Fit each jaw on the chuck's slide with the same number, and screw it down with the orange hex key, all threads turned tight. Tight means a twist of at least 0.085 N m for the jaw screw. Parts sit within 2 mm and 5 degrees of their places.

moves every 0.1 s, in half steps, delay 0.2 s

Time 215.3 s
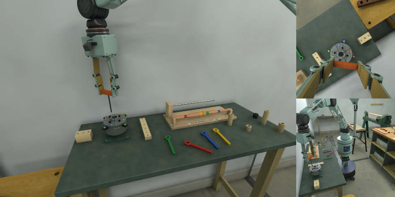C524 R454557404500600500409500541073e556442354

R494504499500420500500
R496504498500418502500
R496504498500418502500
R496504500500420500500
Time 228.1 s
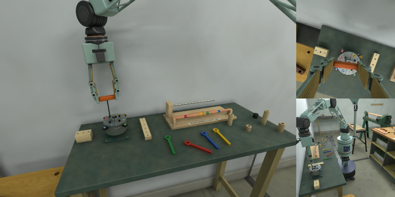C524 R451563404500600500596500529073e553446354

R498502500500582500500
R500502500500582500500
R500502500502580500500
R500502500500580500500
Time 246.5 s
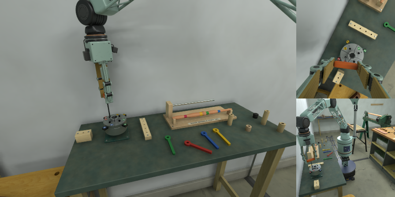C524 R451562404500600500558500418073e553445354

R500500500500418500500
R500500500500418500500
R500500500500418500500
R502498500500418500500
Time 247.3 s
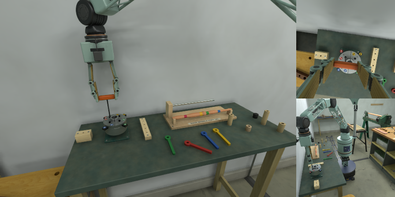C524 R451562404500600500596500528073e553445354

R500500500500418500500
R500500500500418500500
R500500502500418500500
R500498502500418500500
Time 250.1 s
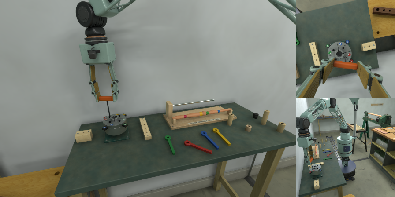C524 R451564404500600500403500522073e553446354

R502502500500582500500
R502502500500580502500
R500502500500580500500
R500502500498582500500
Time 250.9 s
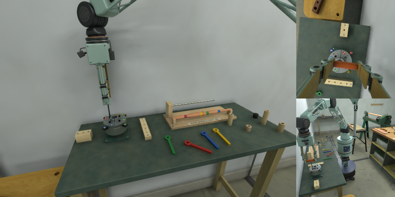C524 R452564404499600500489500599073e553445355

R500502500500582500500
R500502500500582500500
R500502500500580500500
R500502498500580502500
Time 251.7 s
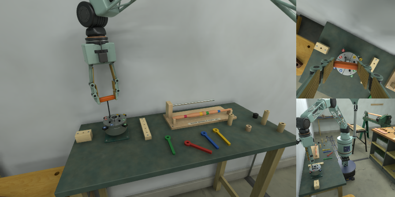C524 R451564404500600500590500544073e553445354

R500502498500582500500
R498502500500582500500
R500502500500580500500
R498502500500580500500
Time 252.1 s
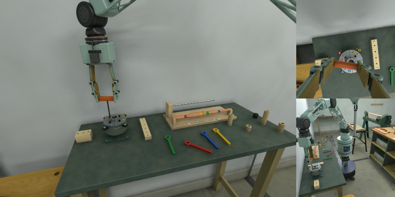C524 R451564404500600500599500484073e553445354

R500502500500582500500
R500502500500584500500
R500502500500584500500
R500502500500582500500
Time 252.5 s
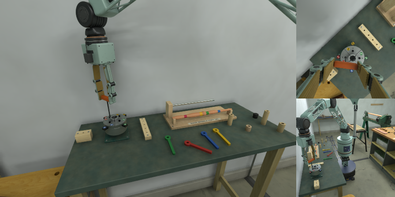C524 R451564404500600500572500431073e553446354

R500502500500584500500
R500502500500586500500
R498502500500582500500
R498502500500572500500
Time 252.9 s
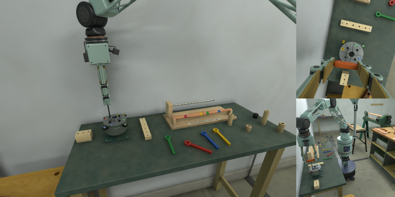C524 R451564404500600500520500402073e553446354

R500502500500558500500
R500502500500534500500
hold
hold
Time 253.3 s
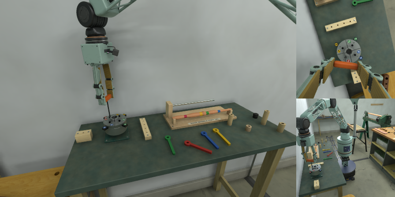C524 R451564404499600500476500403073e553446355

R500494500500498500500
R498484500500492500500
R498474498500486500500
R496472496502476500500
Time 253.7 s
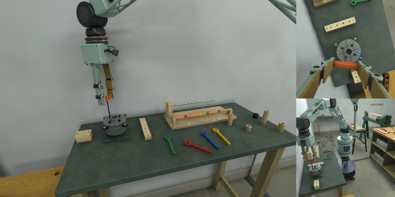C524 R451564404500600499477499403073e553446355

R489480495502454500500
R485486496500434500500
R483492494500422500500
R481496494500418500500
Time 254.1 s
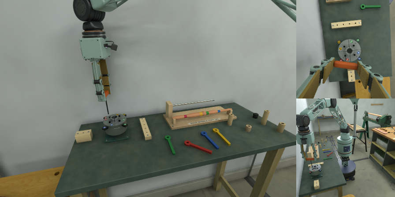C524 R449558403500600500503500400073e553445354

R481502492500418500500
R481504492500416500500
R481504492500416500500
R481502494500418502500
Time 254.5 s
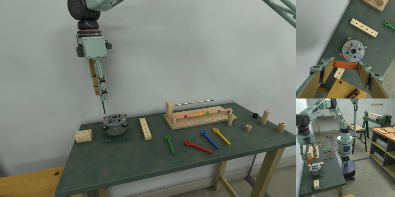C524 R446558402500600500560500420073e550448353

R481506494500418502500
R481506492500416500500
R481508492500416500500
R481506494500418500500
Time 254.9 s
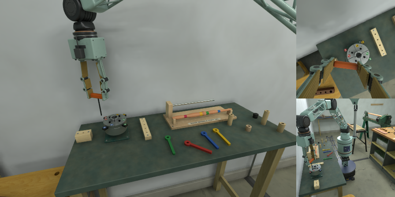C524 R442559400500600500596500471073e548450353

R483506494500418502500
R481508494500418502500
R481510492500416500500
R481510492500416500500
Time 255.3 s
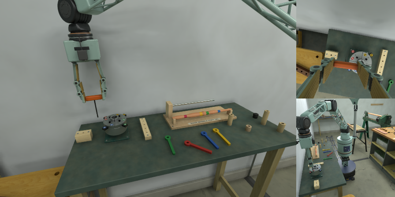C524 R438560399500600500595500532073e544454353

R481510492500416500500
R483508494500418502500
R481512492500418502500
R481510492500416502500
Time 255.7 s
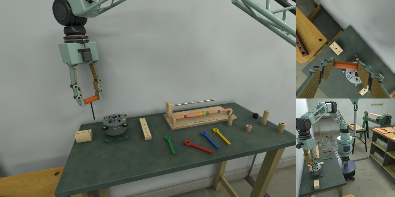C524 R433562397500600500557500582073e541458352

R481510494502416500500
R483510494502416500500
R481510492500416500500
R481512494500418500500
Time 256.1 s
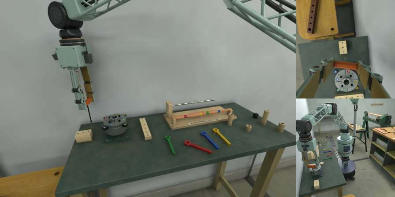C524 R430565396500600500498500600073e538461352

R481512494500418502500
R481510492500416502500
R481512492500416502500
R481516492500416500500
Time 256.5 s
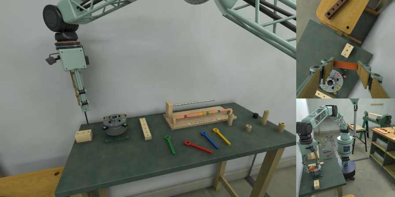C524 R426567394500600500439500580073e535466352

R483514494500418500500
R483512494500418500500
R481514494500420502500
R483516494500426502500
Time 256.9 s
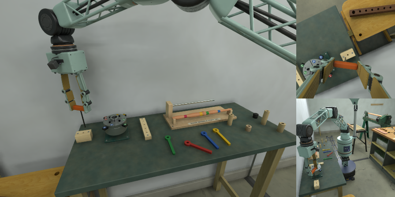C524 R422570393500600500404500529073e532470351

R489518495500450502500
R494516499500474502500
R498512500500490500500
R500504500
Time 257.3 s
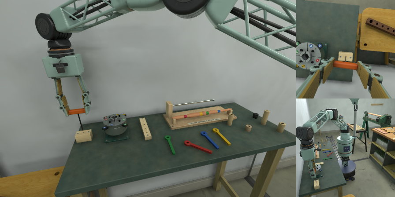C524 R419574392500600500401500483073e529474351

hold
R500498500500500500500
R500500500500498500500
R500504500
R500510500
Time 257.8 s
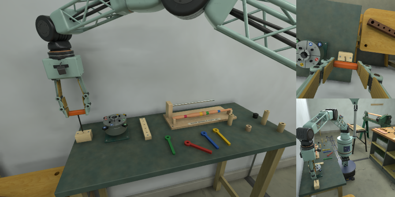C524 R418575392500600500402500480073e529475351

R500514500
R500518500
R500524500
R500532500
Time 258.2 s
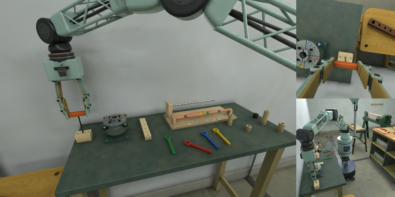C524 R418577392500600500402500480073e528476351

R500530500
R500524500
R500518500
R500510500
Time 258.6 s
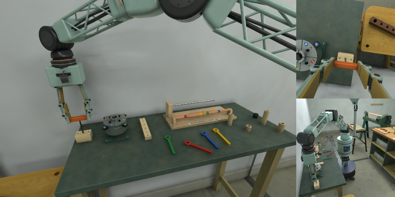C524 R419583392500600500402500480073e528477351

R500504500
hold
hold
R500500500500500500523
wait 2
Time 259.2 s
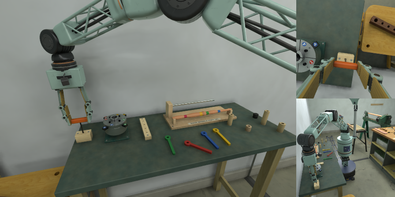C524 R419585392500600500402500480073e527477351

hold
hold
hold
R500490500
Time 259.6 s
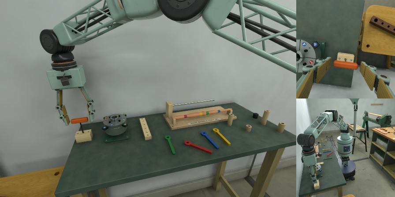C524 R419585392500600500402500480096e527477351

R500474500
R501454494502500504500
R506440483505500512500
R511432473506500519500
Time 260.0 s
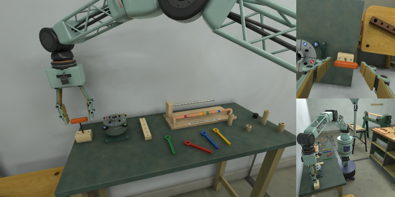C524 R419583392500600500402500480096e528477351

R513438468509500525500
R512450464509500527500
R514460460509500525500
R511474469508500521500
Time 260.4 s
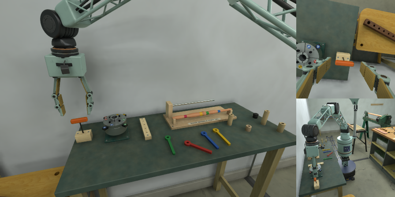C524 R420570387487599505403488480096e539457345

R508488481505500513500
R503498494503500506500
hold
R500500498
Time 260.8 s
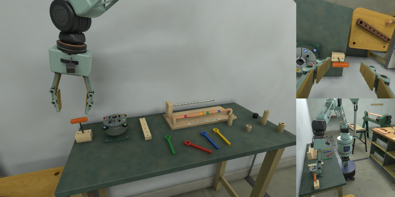C524 R422564380472595511406474479096e551441337

hold
hold
hold
hold
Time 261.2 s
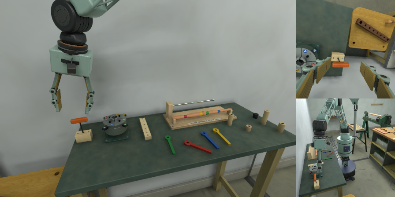C524 R423564380471595511406474478096e552440337

hold
hold
hold
hold
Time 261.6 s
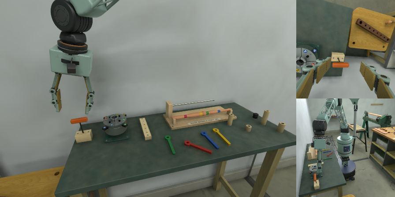C524 R423564380471595511406474478096e551440337

hold
hold
hold
hold
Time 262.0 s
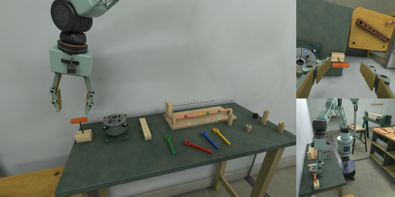C524 R423564380471595511406474478096e551440337

done
